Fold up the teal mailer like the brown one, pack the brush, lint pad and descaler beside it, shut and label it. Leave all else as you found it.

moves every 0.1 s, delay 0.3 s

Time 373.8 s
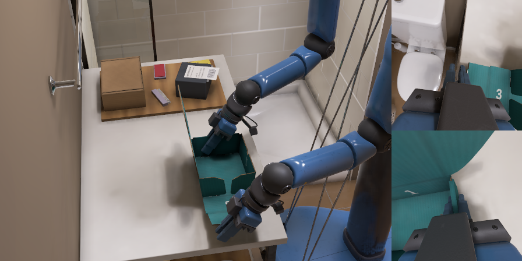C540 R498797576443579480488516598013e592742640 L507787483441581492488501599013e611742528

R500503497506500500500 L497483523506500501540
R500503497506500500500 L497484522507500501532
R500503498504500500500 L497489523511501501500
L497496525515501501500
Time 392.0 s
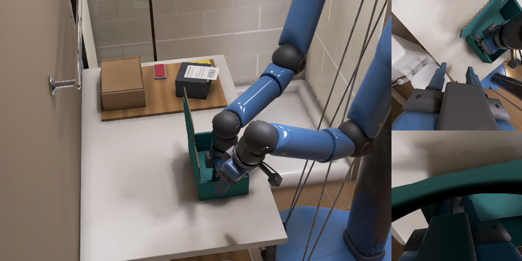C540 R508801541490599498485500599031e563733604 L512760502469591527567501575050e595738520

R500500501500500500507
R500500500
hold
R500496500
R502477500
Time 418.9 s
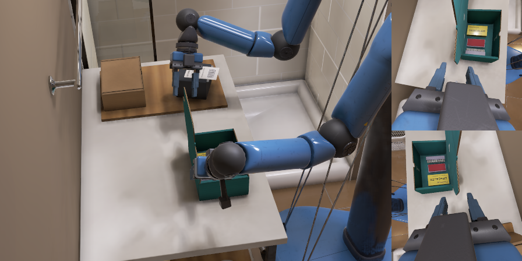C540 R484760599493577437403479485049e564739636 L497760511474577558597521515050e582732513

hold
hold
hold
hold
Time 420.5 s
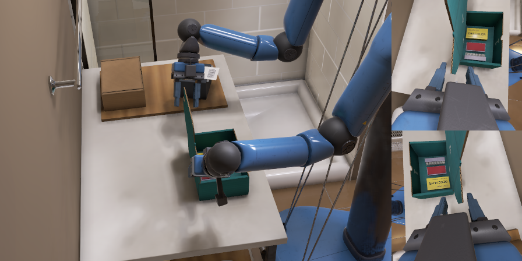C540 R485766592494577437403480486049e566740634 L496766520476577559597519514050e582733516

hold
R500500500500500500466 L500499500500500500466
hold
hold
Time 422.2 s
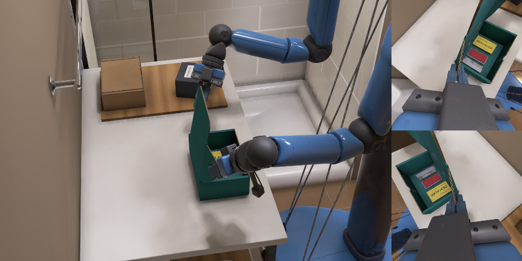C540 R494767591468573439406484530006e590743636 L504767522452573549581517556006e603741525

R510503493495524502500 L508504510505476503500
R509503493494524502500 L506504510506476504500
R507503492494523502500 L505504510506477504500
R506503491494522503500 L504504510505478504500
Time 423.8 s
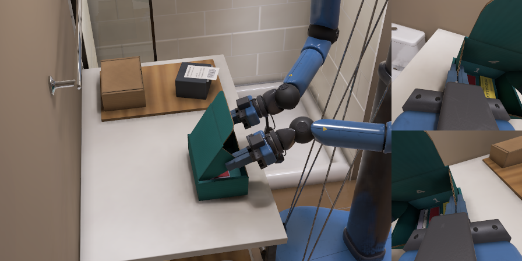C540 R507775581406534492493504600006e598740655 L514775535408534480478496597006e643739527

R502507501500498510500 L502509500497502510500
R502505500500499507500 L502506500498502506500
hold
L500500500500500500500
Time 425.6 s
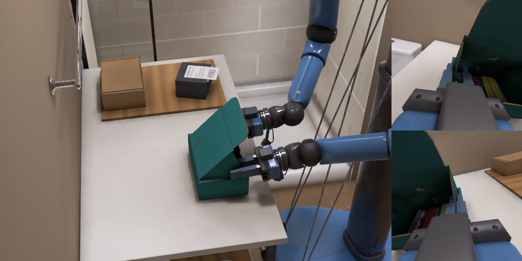C540 R509780582402512488488503599006e597740656 L516780535402512484483498599023e644739527

L530492497501496495500
R500499500 L536487493502493492506
L524484487503490488500
L512484484503489486500
L507484484503488485513
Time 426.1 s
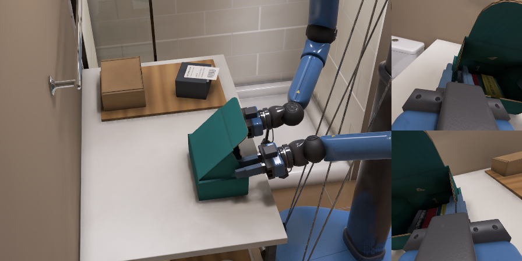C540 R508780582402512488488502599006e597740656 L519779535403515482481498598024e649737524

L502475487506485483500
L497463492509481481507
L495457496511480480500
L494455500511480481503
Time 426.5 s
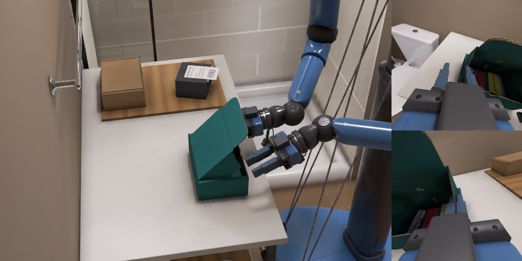C540 R509779582402512488488502599006e597740656 L530771528413536467464499593037e654735520

L492462504504491482500
L491473508495508484500
R500500500 L491484508489520486500
L492491508487526489503
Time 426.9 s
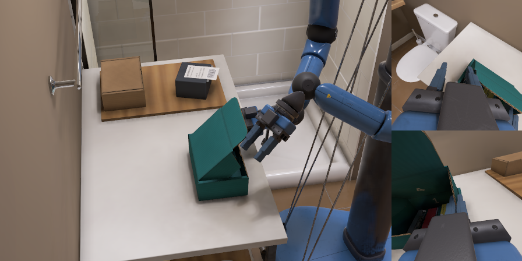C540 R509780582402512488488502599006e597740656 L528753526439564453439499579047e635741527

L492495509487528490500
L492496510486529490500
L492496511486529490500
L492496511486528491503
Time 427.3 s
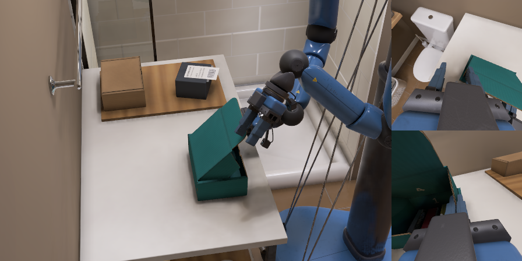C540 R508780582401512488488503599006e597740656 L524745530443571459462521590050e624742531

L492496510486528491500
L493496510487529490500
L494497510487529490500
L494497510486529490503
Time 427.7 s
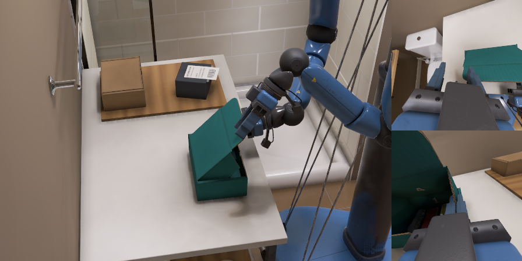C540 R509780582402512488488502599006e597740656 L521743535438573470508543590053e622743532

L494497510486529490500
L494496510486529490500
L495497511486529490500
L495498513487528490500
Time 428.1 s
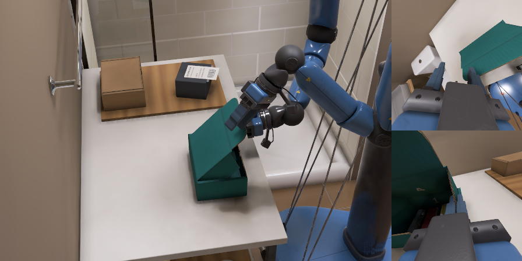C540 R509780582402512488488502599006e597740656 L518742539440578482552555566056e616743534

L495503526490521493500
L495509542495512496500
L503515536498505498500
L513520516500501498500
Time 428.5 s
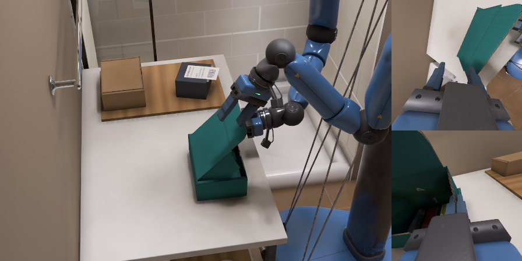C540 R509780582402512488488502599006e597740656 L515741544447584491581554524056e607742536

L515525503501500498500
L511529500501500497503
L504531499501500496503
L498532499500500496503
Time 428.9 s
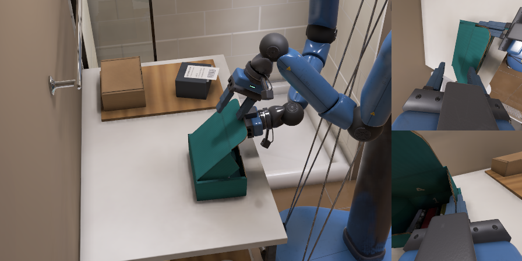C540 R508780582401512488488503599006e597740656 L516747558450586492585551512056e607742538

L491530499500499497500
L486526498501499497486
L486519497501500497500
L488514497500500498482
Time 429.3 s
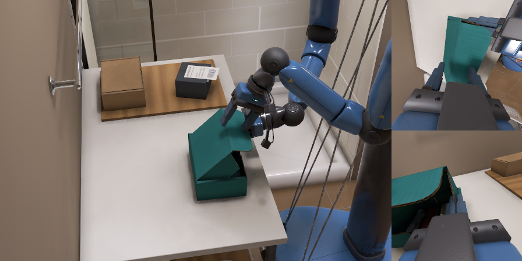C540 R509780582401511488488502599006e597740656 L519759558454589493588546512058e612742536

L488511497
L489512497500500499500
L491510497501500500497
hold
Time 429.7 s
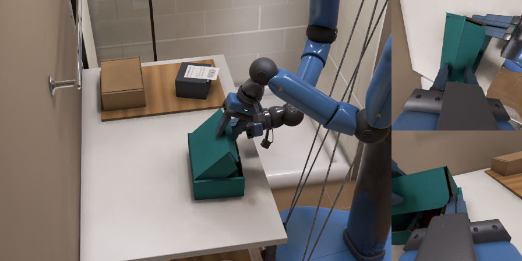C540 R508780582401512488488502599006e597740655 L513766557456590494589544513033e609742537

L499506498500499499500
hold
hold
R501499500500499500520
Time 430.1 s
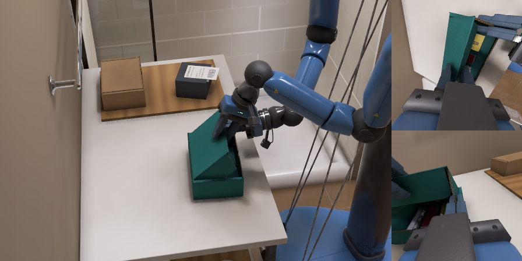C540 R508780582401512488488502599006e597740655 L510768557456589494589545512028e607742537

hold
hold
hold
L499504498
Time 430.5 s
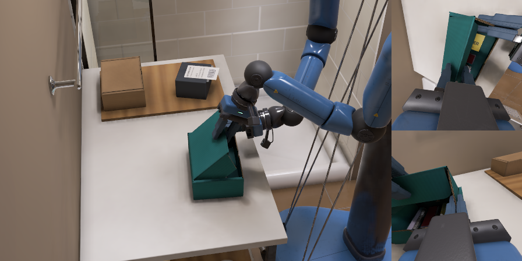C540 R508780582401512488488502599006e597740655 L510768557456590493589545512028e607742537

R500499498
R506498499
R523496506
R533494516
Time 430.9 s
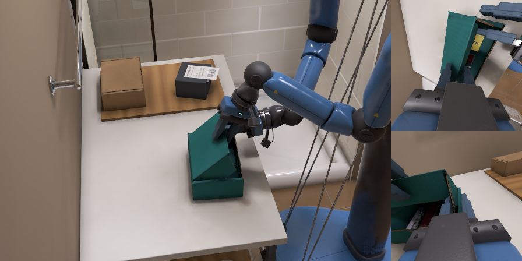C540 R508780583401512488488502599025e597740656 L510768556457590493589544512029e607742537

R519496533
R502498540 L500504500500500502500
R498499525 L500509500500504507500
L500508499500504507500
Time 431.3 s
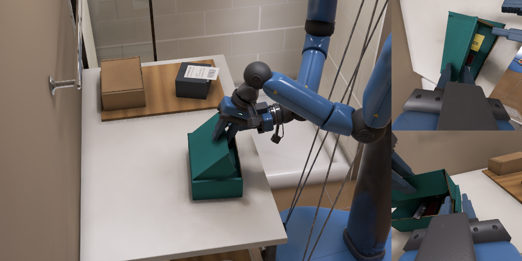C540 R518778588402512487487502599026e596738663 L510768556457590494589544512028e607742537

hold
hold
hold
hold
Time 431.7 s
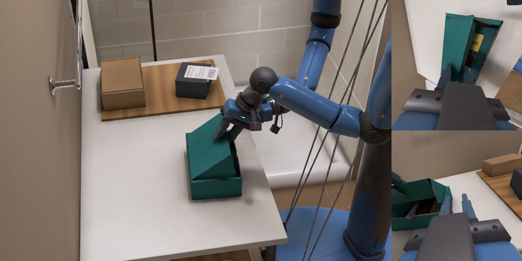C540 R517778597402512487488502599026e602735670 L510771557450587495586550508028e612742535

hold
L500500500
hold
hold
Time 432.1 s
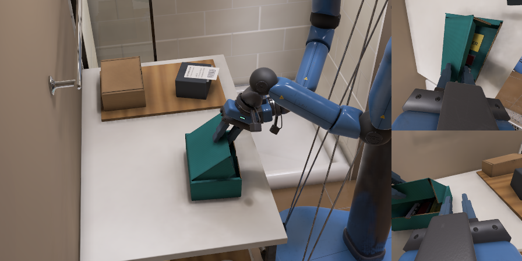C540 R517778596402512487488502599026e602735670 L510771556450586495586550508028e612742535

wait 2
L502510500499501511500
R499501501 L505519500499502520500
R500500500 L508520499499502520500
L507516499499501515504
L505511500500500501500
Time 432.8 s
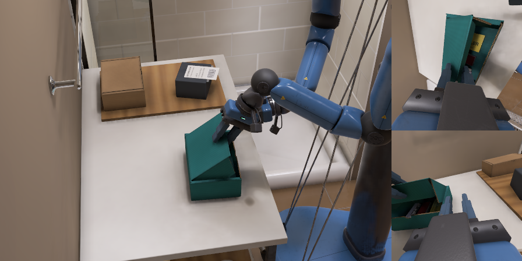C540 R517778597402512487488502599026e602735670 L509771556447585495585553508028e616742534

L504506500501500487510
L503502501501500480500
L503500501501500479531
L504499501501500479500
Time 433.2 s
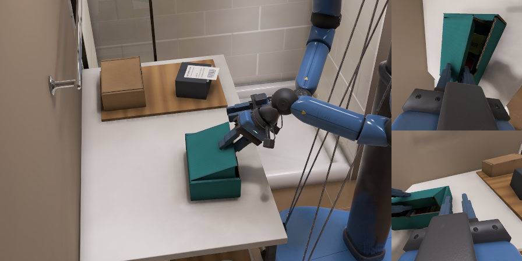C540 R517778596402512487488502599026e602735670 L513779556430571495571570506032e628742530

R500500500 L506499500501500480522
L512502500501501487500
L517505500500500494508
L513503500
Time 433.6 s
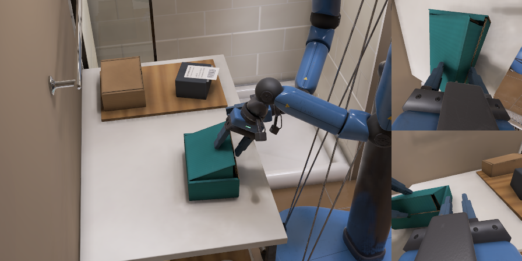C540 R517778597402512487488502599026e602735670 L514779557454589496589546507068e616743534

R501499502502501500500 L506503500
R500498513512502498500 L502508500
R499497526522504497500 L502515500
R501494532527504496500 L503517501
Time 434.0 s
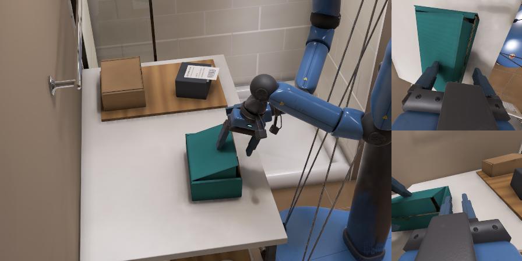C540 R517778597402512487488502599026e602735670 L519780557465594497594535507084e614742535

R503491532528503494500 L503517500
R504490532528502493500 L502514500
R504489531528502492500 L501510500
R505487531528502491500 L501506500
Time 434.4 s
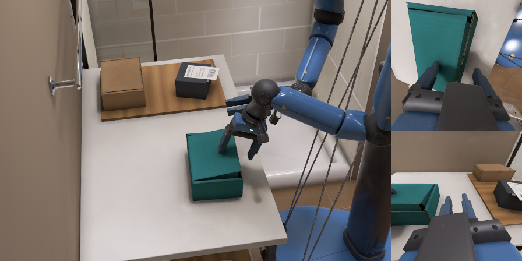C540 R517776606402518496492474596026e606732674 L521785557465594497593535507084e616743534

R505487532528502490512
R504488533527502489500
R503490534526503488531
R502492535525504486500
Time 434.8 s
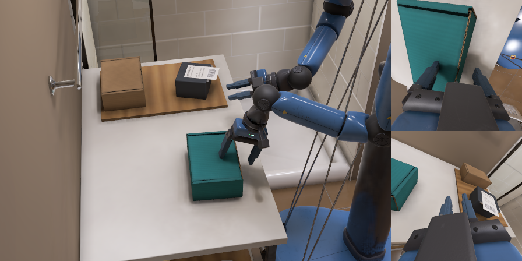C540 R519771620405529510489437577026e615728678 L521789557465594497593535507084e617743534

R501493536524505484531
R501494537523505483500
R502494535521505483500
R502496522513503489500
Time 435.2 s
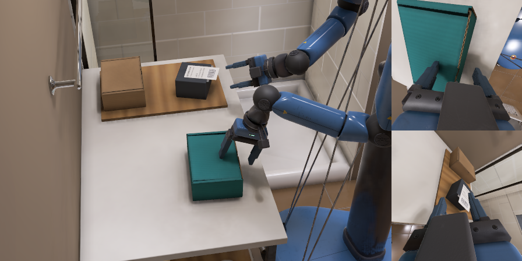C540 R520767636412539527477415548057e626725675 L521789557465593497593536507084e617743534

R500499507
hold
hold
hold
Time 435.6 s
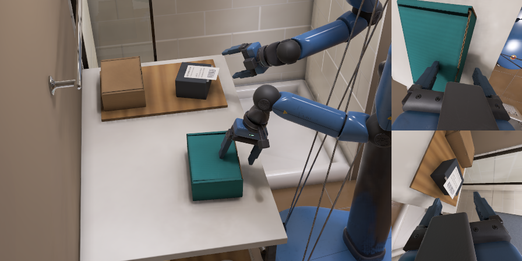C540 R521765649424547545461412525078e634726662 L521789557465593497593536507084e617743534

hold
R498511503504501506492 L502479498
R496523506508501513500 L500457497500500498497
R495526506509500515500 L485458496
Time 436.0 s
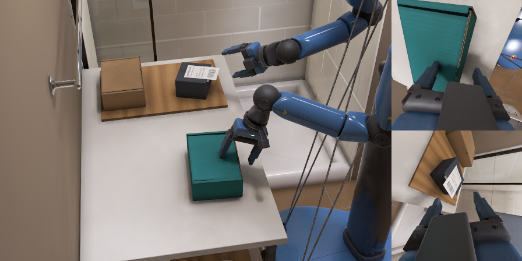C540 R520765650424547545460412524078e634726662 L521789557465593497593536507084e617743534

R494525506508500514500 L470470494500499498492
R490522508507500511492 L462480490501499497500
R484517510505500508500 L459487488501500497494
R479511513502500504492 L458490487500500497500
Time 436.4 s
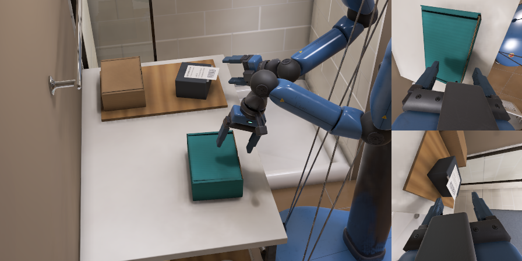C540 R519774652418527550477404514070e630728663 L518775555466594497594534507077e613742535

R478506514 L462491487500500497500
R487502510500500500492 L478494492500500498500
L494497498
R501499501500500500492
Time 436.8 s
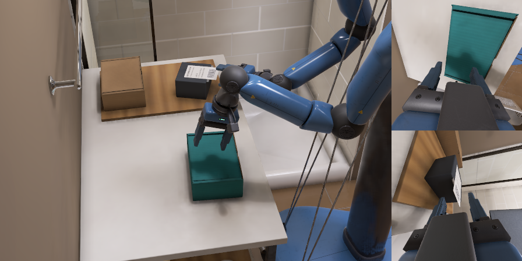C540 R511781657416515551487401508055e627732651 L499769550471596498595529508070e593739538

hold
R500500500500500500492
hold
R499500499500500500492
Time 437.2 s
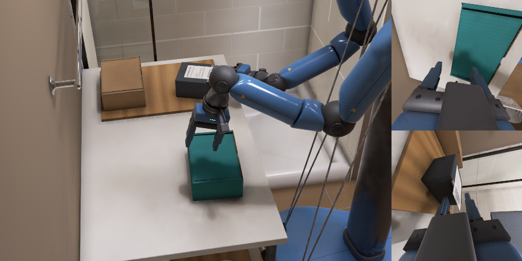C540 R509781659416515551487401508039e626734646 L496768549473596498596528508070e587736538

hold
R501499500500500500492
hold
R500500500500500500494
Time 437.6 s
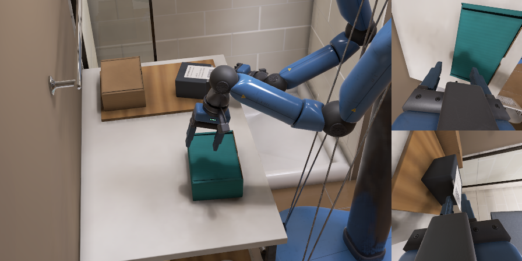C540 R508781658416515551487401508023e626734646 L496768549472596498596528508070e587736538

R500500500 L500500500
R500500500500500500497
hold
R500500500500500500497
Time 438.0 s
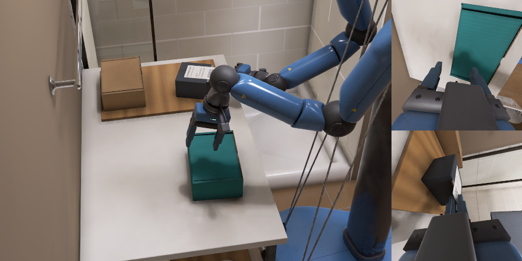C540 R509781658416515551487401508007e626734646 L496768549472596498596528508070e587737538

hold
hold
R500501500 L499500500500500500492
R500493500
